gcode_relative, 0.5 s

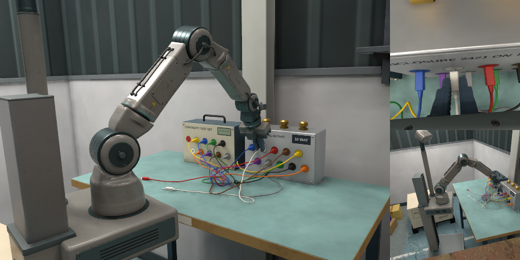R 706 32 128, 47 11 -87, 21 -98 -1, 11. Base. Camera -335 -818 450, 63 76 -18, 77 -64 -4

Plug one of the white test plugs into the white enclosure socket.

G91 G1 X-0.9 Y0.4 Z1.0 A0.0 B0.0 C0.0 S0.0
M100 (base) -0.4 0.0 0.0
